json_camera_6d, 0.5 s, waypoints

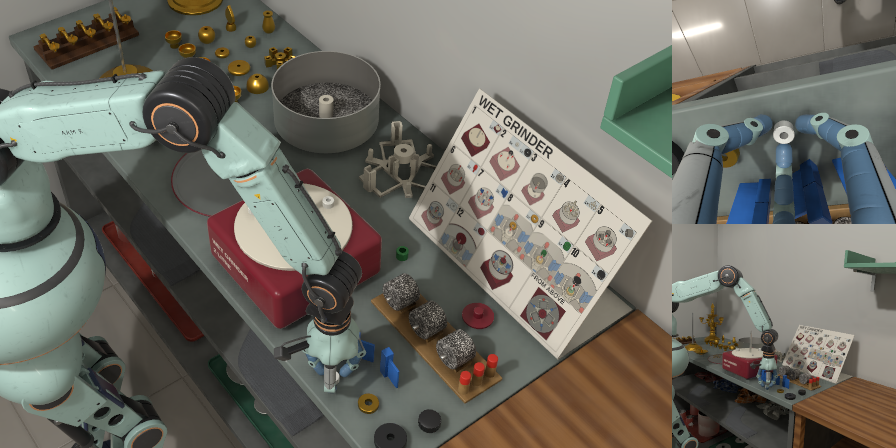R -6 259 1612, 0 69 73, 8 -72 68, 28, tips 0 -22 147, 19 11 147, -19 11 147. Base. Camera 1365, 0 -69 -73
{"arm": {"position": [-0.006, 0.259, 1.612], "rotation": [-0.996, -0.061, 0.059, 0.085, -0.725, 0.684], "gripper": 0.028, "thumb": [0.000, -0.022, 0.147], "index": [0.019, 0.011, 0.147], "middle": [-0.019, 0.011, 0.147]}, "base": [0.000, 0.000, 0.000]}

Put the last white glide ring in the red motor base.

{"arm": {"position": [-0.006, 0.259, 1.612], "rotation": [-0.996, -0.061, 0.059, 0.085, -0.725, 0.684], "gripper": 0.003, "thumb": [0.000, -0.013, 0.145], "index": [0.010, 0.006, 0.144], "middle": [-0.010, 0.006, 0.145]}, "base": [0.000, 0.000, 0.000]}
